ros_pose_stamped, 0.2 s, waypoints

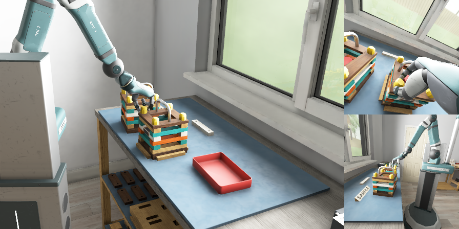R 278 -379 177, 29 1 -96, 9 -100 1, 10, tips 15 29 123, 16 64 124, 7 43 70. Base. Camera -1079 -396 714, 92 -7 -38, -6 -100 3
pose: {position: {x: 0.2779, y: -0.3793, z: 0.1766}, orientation: {x: -0.988, y: -0.046, z: -0.148, w: 0.001}}
gripper: {position: 0.0102}
thumb: {thumb_x: 0.0146, thumb_y: 0.0287, thumb_z: 0.1232}
index: {index_x: 0.0155, index_y: 0.0644, index_z: 0.1239}
middle: {middle_x: 0.0066, middle_y: 0.0433, middle_z: 0.0699}
base: {forward: 0.0000, left: 0.0000, turn_left: 0.000}

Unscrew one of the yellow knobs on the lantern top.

pose: {position: {x: 0.2784, y: -0.3793, z: 0.1768}, orientation: {x: -0.972, y: -0.234, z: -0.005, w: -0.006}}
gripper: {position: 0.0000}
thumb: {thumb_x: 0.0196, thumb_y: 0.0657, thumb_z: 0.1072}
index: {index_x: 0.0212, index_y: 0.0318, index_z: 0.1080}
middle: {middle_x: 0.0066, middle_y: 0.0433, middle_z: 0.0669}
